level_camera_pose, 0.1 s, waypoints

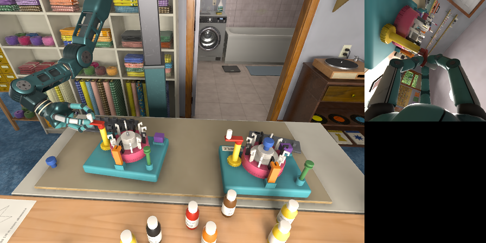R -316 398 540, 97 7 -24, 6 -100 -3, 11, tips 0 -12 151, 12 7 151, -13 8 151. Base. Camera 559, 0 59 80, 100 0 0
R421600385597507476506400497011t500500500i500500500m500500500 B500500500

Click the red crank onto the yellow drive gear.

R421600385597507476506400497019t500522486i468485475m532484476
